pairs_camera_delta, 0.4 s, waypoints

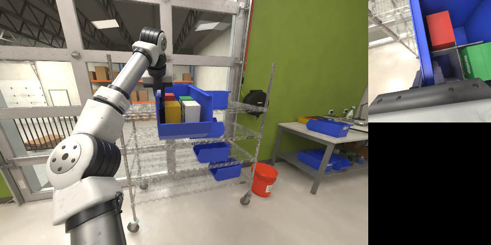R -109 -111 552, -7 61 79, 98 -8 16, 18. Base. Head -10 17. Camera 712, 0 -96 -29

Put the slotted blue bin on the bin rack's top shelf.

position x=+0 y=-3 z=-1 rotation rx=+0.3 ry=+0.5 rz=-1.9 grip=-18 | base forward=+59 left=+2 turn_left=+0.3 | head pan=-0.1 tilt=+0.0
